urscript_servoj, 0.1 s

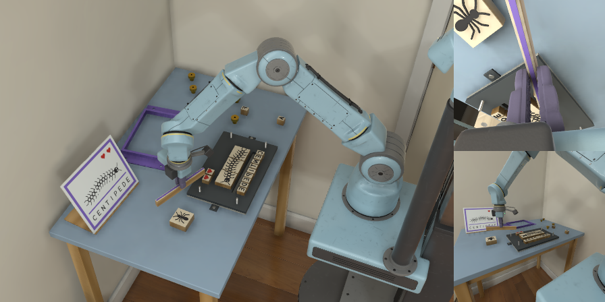R joints -8 44 21 95 -34 52 -43, 574 198 86, 1 0 -100, 92 -40 1, 8. Torso joints 462. Base. Camera 34 1140 1331, 27 -64 -72, -92 -39 0
servoj([-0.1342, 0.7635, 0.3584, 1.6540, -0.5997, 0.9159, -0.7481])
rq_move(226)
set_torso([0.462])
set_base([0.000, 0.000, 0.0000])

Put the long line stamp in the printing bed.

servoj([-0.0086, 0.6725, 0.3994, 1.8692, -0.5956, 0.7832, -0.8492])
rq_move(255)
